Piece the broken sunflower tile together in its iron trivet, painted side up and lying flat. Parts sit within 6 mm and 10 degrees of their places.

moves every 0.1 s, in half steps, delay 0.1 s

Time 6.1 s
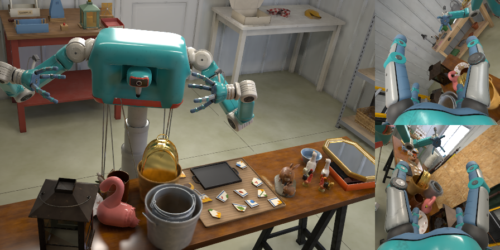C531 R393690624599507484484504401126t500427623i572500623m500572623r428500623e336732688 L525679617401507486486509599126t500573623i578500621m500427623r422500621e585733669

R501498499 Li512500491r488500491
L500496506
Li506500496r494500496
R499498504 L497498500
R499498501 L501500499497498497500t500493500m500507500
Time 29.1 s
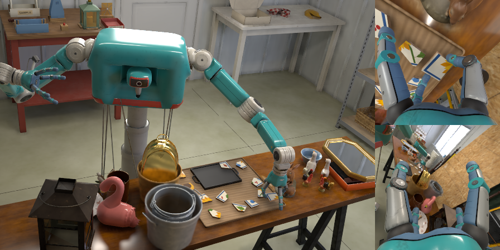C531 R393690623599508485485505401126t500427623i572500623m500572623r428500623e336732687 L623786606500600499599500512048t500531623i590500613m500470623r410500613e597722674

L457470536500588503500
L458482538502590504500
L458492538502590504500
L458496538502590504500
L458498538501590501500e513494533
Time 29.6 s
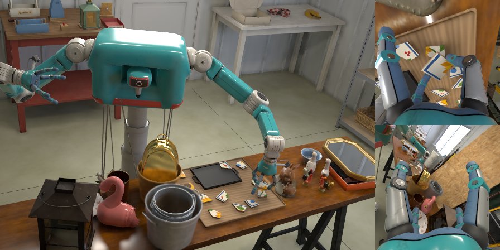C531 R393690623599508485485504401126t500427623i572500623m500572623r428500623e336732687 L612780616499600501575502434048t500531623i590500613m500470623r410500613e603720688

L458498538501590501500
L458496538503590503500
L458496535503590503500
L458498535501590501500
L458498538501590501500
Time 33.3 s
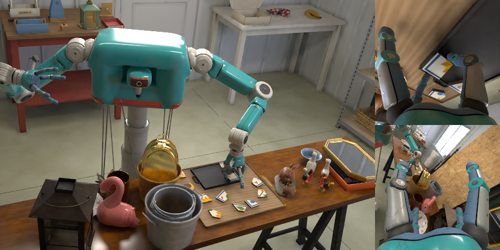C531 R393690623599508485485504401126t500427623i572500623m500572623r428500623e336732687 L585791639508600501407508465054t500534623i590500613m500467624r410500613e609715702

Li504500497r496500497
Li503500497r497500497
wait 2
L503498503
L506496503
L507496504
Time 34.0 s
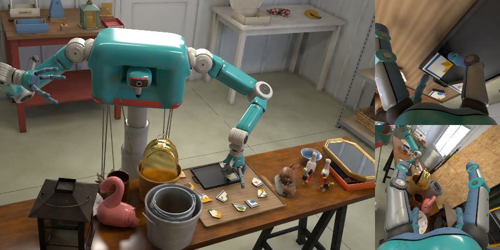C531 R393690623599508485485504401126t500427623i572500623m500572623r428500623e336732687 L585791639508600501407508465057t500535623i595500609m500465624r405500609e609715702

hold
L501494501
L500490500
L499482501
L499478501
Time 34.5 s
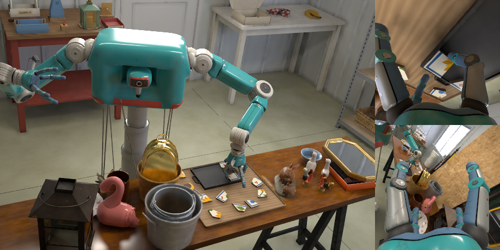C531 R393690623599508485485504401126t500427623i572500623m500572623r428500623e336732687 L586790639508600501407508465057t500535623i596500609m500465624r404500609e609714702

L499486501
hold
hold
L492482490500488500500t500502500m500498500
L482466478499474501500
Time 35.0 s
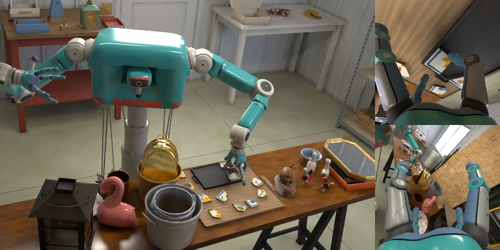C531 R393690623599508485485504401126t500427623i572500623m500572623r428500623e336732687 L586788639508600501407507465057t500535623i596500609m500465624r404500609e610712702

L464462459499450501500
L449468443499428501500
L441480434497418503500
L438492431497414503500e448562438
L435504431496414502500
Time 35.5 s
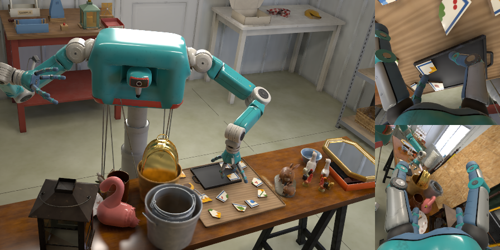C531 R393690623599508485484504401126t500427623i572500623m500572623r428500623e336732687 L575780627504600502436504423060t500537623i596500609m500464624r404500609e605720691

L435512431496414502500
L438518431497412500500
L440520432496414499500
L444522439496424499500
L455522451496436499500e439532464
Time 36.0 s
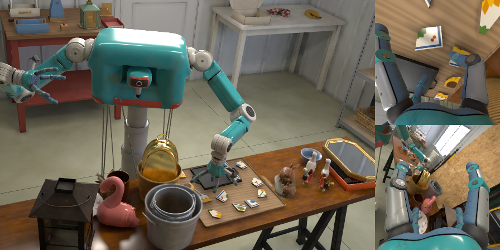C531 R393690623599508485484505401126t500427623i572500623m500572623r428500623e336732687 L558784608501600501513501401061t500537623i596500609m500464624r404500609e587734674

L469524469496456499500
L482526484497476500500
L493516493500490500500
L499504499500498500500
hold
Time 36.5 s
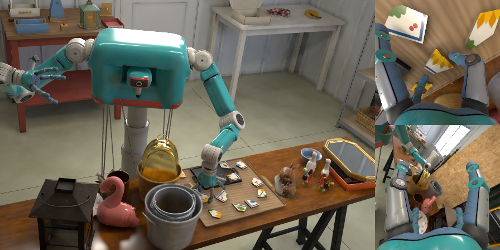C531 R393690623599508485484504401126t500427623i572500623m500572623r428500623e336732686 L550791600501600499547499412061t500537623i596500609m500464624r404500609e576739669

hold
hold
hold
L500504503t500495500i501500500m500505500r499500500
L499510504t500494500m500506500
L499512504t500494500
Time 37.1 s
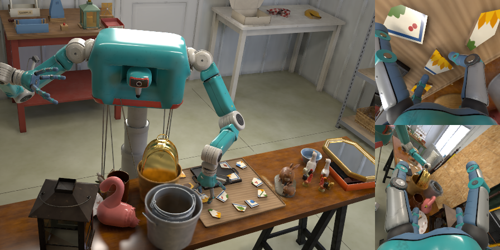C531 R393690623599508485485504401126t500427623i572500623m500572623r428500623e336732686 L550792600501600499547499412056t500535623i597500608m500465624r403500608e576739669

L499508501t500494500m500506500
L499504501t500494500m500506500
Lt500494500m500506500
Lt500497499i499500501m500505498r501500501
L501498501i498500502r502500502
Li497500502r503500502
Li497500502r503500502
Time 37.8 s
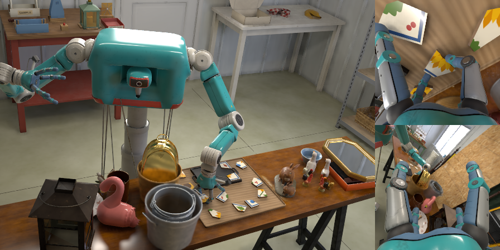C531 R393690623599508485485504401126t500427623i572500623m500572623r428500623e336732686 L550794600501600499547499412045t500529624i595500609m500471623r405500609e576740669

L501490501
L502480504500502500500i497500502r503500502
L506468511500512500500
L516462525500526500500
L531460552503548500500
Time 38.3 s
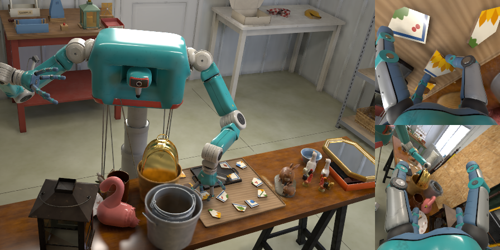C531 R393690623599508485485505401126t500427623i572500623m500572623r428500623e336732686 L551789602501600499541499409045t500529624i591500612m500471623r409500612e578739670

L544462574504568501500
L551466584504580501500
L551470586506584500500e569458567
L550482588506586500500
L553494588504586498500
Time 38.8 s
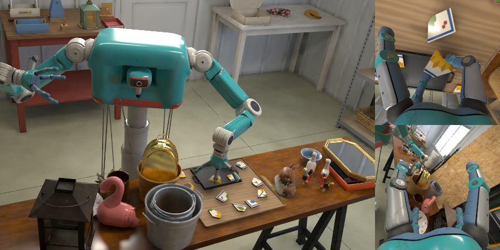C531 R393690623599507485485504401126t500427623i572500623m500572623r428500623e336732686 L563781623502600502474503404045t500529624i591500613m500471623r409500613e596730684

L553502588504584498500
L551506586504582498500
L544514577503574497500
L536520565503562497500
L525526544501542499500
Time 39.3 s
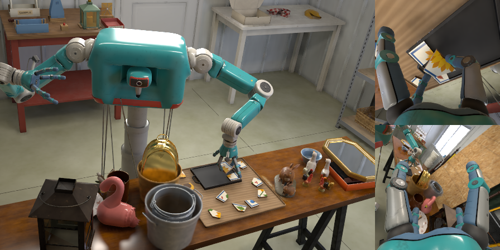C531 R393690623599507485485504401126t500427623i572500623m500572623r428500623e336732687 L577783645507600502415507447045t500529624i590500613m500471623r409500613e609714703

L516526525501524499500
L508516510
L503504503500502500500
hold
hold
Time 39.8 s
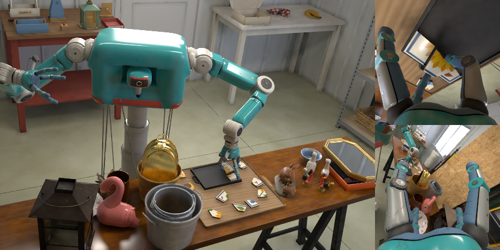C531 R393690623599508485485504401126t500427623i572500623m500572623r428500623e336732687 L580788650509600502408509462045t500529624i590500613m500471623r409500613e611710708

hold
L500498497500500503500
L501500496
L501504499499500501500
L500508500
L500512500
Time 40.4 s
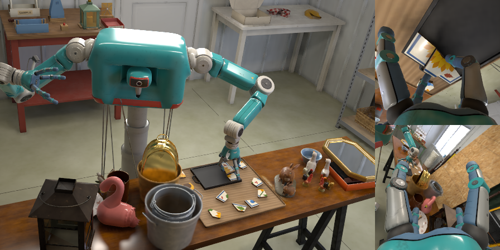C531 R393690623599508485485504401126t500427623i572500623m500572623r428500623e336732687 L580789649507600501408507462045t500529624i590500613m500471623r409500613e611710708

L500512500
L501508501
L503502500
hold
L500498500
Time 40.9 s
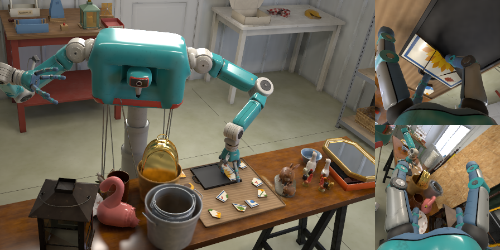C531 R393690623599508485485504401126t500427623i572500623m500572623r428500623e336732687 L581792649507600501408507462045t500529624i590500613m500471623r409500613e610712708

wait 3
Lt500498500m500502500
Lt500501500m500501500
Lt500502500m500498500
Lt500503500m500497500
Lt500503500m500496500
hold
hold
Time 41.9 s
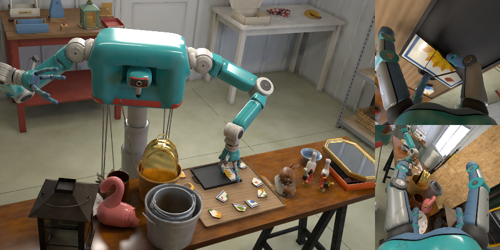C531 R393690623599508485485504401126t500427623i572500623m500572623r428500623e336732687 L581792649507600501408507462051t500532624i590500613m500469623r409500613e610712708

hold
Li503500498r497500498
Li504500497r496500497
Li504500497r496500497
Lt500500499i503500498r497500498
Li502500498r498500498
L501498501
L506496503
L507496504
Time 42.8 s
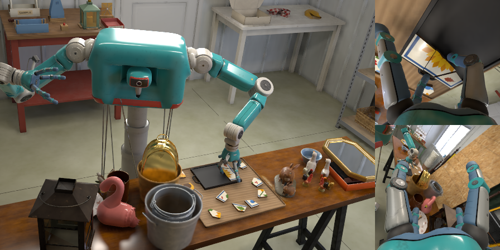C531 R393690623599508485485504401126t500427623i572500623m500572623r428500623e336732687 L581792649507600501408507462054t500534623i595500610m500467623r405500610e610712708

L506496503i502500498r498500498
L504494501i502500498r498500498
L501492501i504500496r498500498
L500486500r498500498
L500480500r498500498
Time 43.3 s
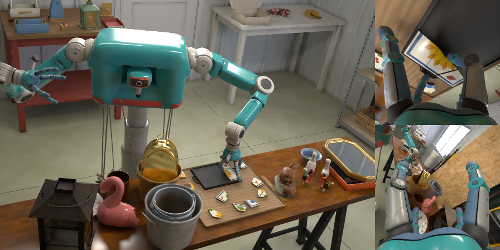C531 R393690623599508485485504401126t500427623i572500623m500572623r428500623e336732687 L582791649507600501408507462054t500534623i592500612m500467623r408500613e611711708

L489472498500506500500
L474466496500518500500
L446464489500540503500r496500497
L410464481499566504500i502500498
L387476476500586503500e475550438
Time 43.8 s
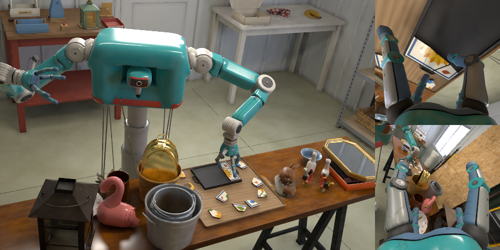C531 R393690623599508485485504401126t500427623i572500623m500572623r428500623e336732687 L576784648507600500403506477054t500534623i592500612m500467623r410500614e611709705

L377496476502592504500i504500496r497500497
L374510473503594505500r497500497
L374518473502594504500r497500497
L383522475502588504500
L395522479503576503500
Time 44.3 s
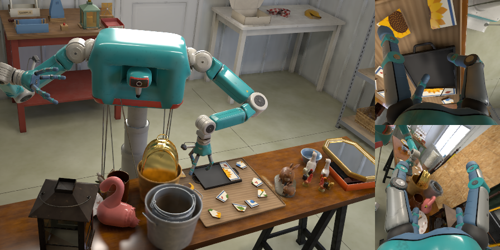C531 R393690623599508485484504401126t500427623i572500623m500572623r428500623e336732687 L542784641503600498419504558054t500534623i592500612m500467623r407500612e600724684

L423524484501558501500
L453526493501536501500
L479520497501516501500
L493510499
L497500500499500501500
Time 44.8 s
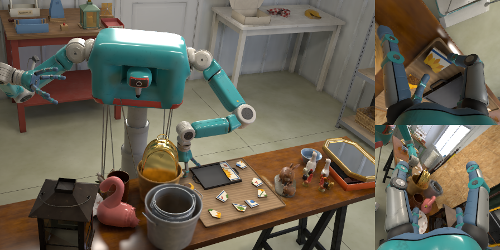C531 R393690623599508485484504401126t500427623i572500623m500572623r428500623e336732687 L524790637501600499454501589054t500534623i592500612m500467623r407500611e588731670

hold
hold
hold
L500502500
L499508499
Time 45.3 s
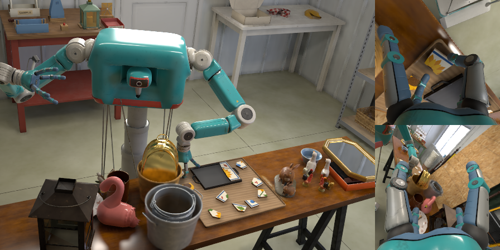C531 R393690623599508485485504401126t500427623i572500623m500572623r428500623e336732687 L524791637501600499454502589054t500534623i592500612m500467623r407500611e587731671

L500510500
L500508500
L500504500
hold
L503500497
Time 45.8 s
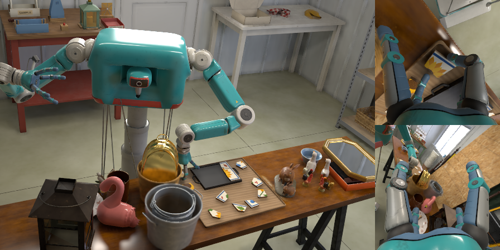C531 R393690623599508485485504401126t500427623i572500623m500572623r428500623e336732687 L523793636501600499454501589054t500534623i592500612m500467623r407500611e587731671

L505502494t500500501
L505504491
L505506491
L505508494t500497500
Lt500495500
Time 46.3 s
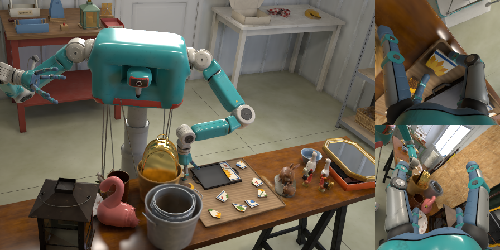C531 R393690623599508485485504401126t500427623i572500623m500572623r428500623e336732687 L524793635500600500454500589057t500537624i592500612m500467623r407500611e587731670

L504508496
Lt500493499
Lt500492499
Lt500491499i502500498
Lt500497500
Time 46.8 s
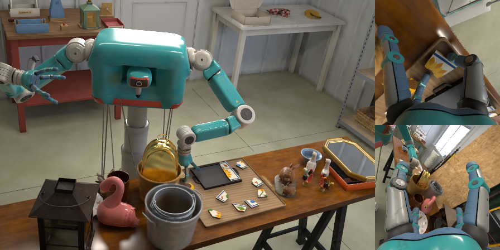C531 R393690623599508485485505401126t500427623i572500623m500572623r428500623e336732687 L525794635500600500454501589052t500532623i592500612m500467623r407500611e587731670

Lt500502500
Li502500498
Lt500503500m500499500
Lt500495500i505500495m500505500
L501496501500502500500t500495500
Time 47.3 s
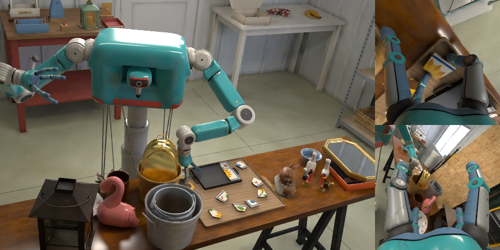C531 R393690623599508485485504401126t500427623i572500623m500572623r428500623e336732687 L524794635501600499454502589053t500533623i590500614m500467623r407500611e587731671

L501496501500504500500t500495500
Lt500495500m500505500
Lt500495500m500505500
Lt500499499m500502499
Lt500499499i503500498m500504499r499500499
Li502500498
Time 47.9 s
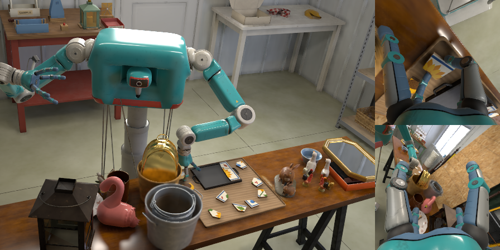C531 R393690623599508485485504401126t500427623i572500623m500572623r428500623e336732687 L525794635501600499455502590042t500527623i592500612m500472623r406500611e587731670

L501494501t500496499i501500499r501500500
L501484501m500504499
L506474500500498500500i497500502e507496504
L517466496500492500500
L534464493500484500500
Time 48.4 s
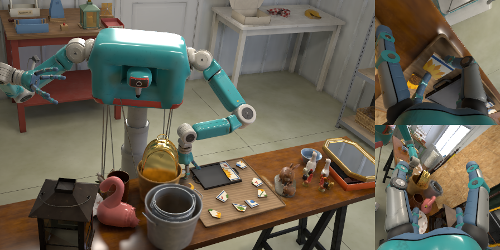C531 R393690623599508485485505401126t500427623i572500623m500572623r428500623e336732687 L526791635501600499454501589041t500527623i592500612m500472623r411500614e588730671

L555462487500472500500
L567464485501462501500
L571470483501458501500
L569480484501454501500
L563490487500450503500
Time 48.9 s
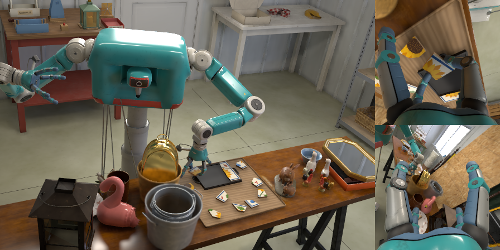C531 R393690623599508485485504401126t500427623i572500623m500572623r428500623e336732687 L542782630500600499429500570041t500527623i590500613m500472623r411500615e597722676

L559496491500446503500
L558498493500444500500
L552498493500440500500
L548498495500438503500e512500532
L544498499499436501500
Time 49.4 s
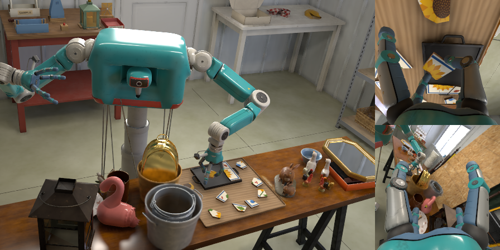C531 R393690623599508485485504401126t500427623i572500623m500572623r428500623e336732687 L557781628498600499403498524041t500527623i590500613m500472623r411500615e603718684

L540498501499432501500
L536498502499428501500
L533498502499424501500
L529498504499422501500
L525498509499420501500
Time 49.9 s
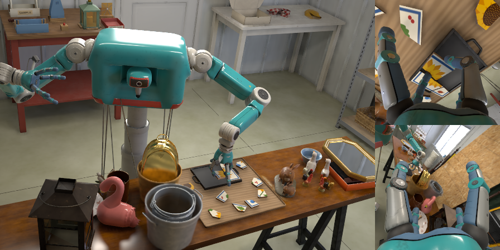C531 R393690623599508485485504401126t500427623i572500623m500572623r428500623e336732686 L568781628497600495410495457041t500527623i590500613m500472623r411500615e606719692

L519498512499416501500e496518529
L516496512499412501500e493524529
L512498514499408501500
L506504514497406500500
L504510517499410499500
